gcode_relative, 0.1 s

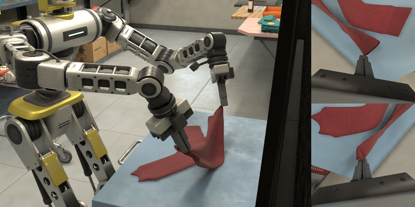R 635 -179 926, 28 34 -90, 28 86 42, 2. L 600 165 923, 34 -28 -90, -45 78 -42, 2. Camera 1049 -976 1412, -49 78 -38, 85 53 0

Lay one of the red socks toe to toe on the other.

T1 G91 G1 X-3.6 Y-0.7 Z3.9 A0.2 B0.0 C0.0 S0.0
T2 G91 G1 X-5.1 Y7.5 Z6.3 A0.2 B0.3 C0.2 S4.8
